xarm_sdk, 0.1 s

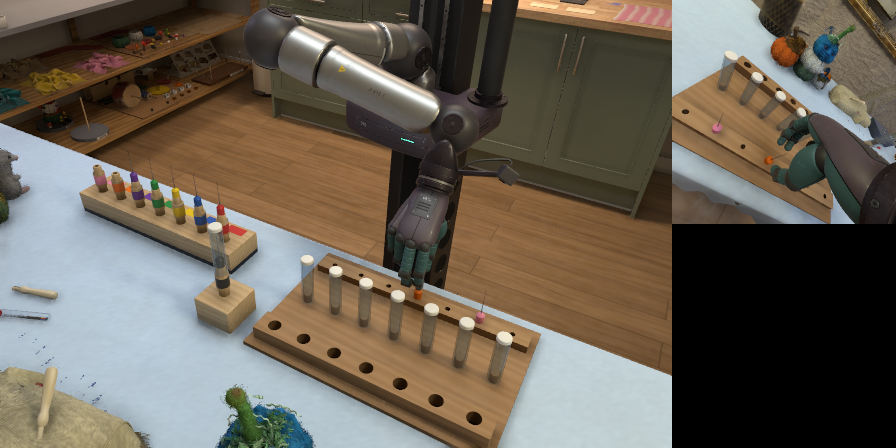R 444 311 76, 0 0 -100, 99 16 0, 31, tips 15 24 124, 23 71 125, 6 70 125, -10 40 66, -21 39 60. Base. Camera 1062 639 666, -63 -52 -58, -64 77 1
arm.set_servo_cartesian([443.6, 310.7, 76.1, -179.9, 0.1, 99.4])
arm.set_gripper_position(276)
arm.move_thumb(15.0, 24.1, 124.3)
arm.move_index(23.3, 70.7, 125.1)
arm.move_middle(6.0, 69.8, 125.2)
arm.move_ring(-9.5, 39.9, 66.0)
arm.move_little(-21.0, 38.8, 59.8)
base.move(0.0, 0.0, 0.0)

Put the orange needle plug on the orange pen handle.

arm.set_servo_cartesian([443.5, 311.0, 45.0, -180.0, 0.0, 99.4])
arm.set_gripper_position(214)
arm.move_thumb(15.0, 27.6, 124.3)
arm.move_index(23.3, 66.7, 125.1)
arm.move_middle(6.0, 64.8, 125.2)
arm.move_ring(-9.5, 39.9, 65.4)
arm.move_little(-20.8, 38.8, 59.8)
base.move(0.1, 0.2, 0.0)
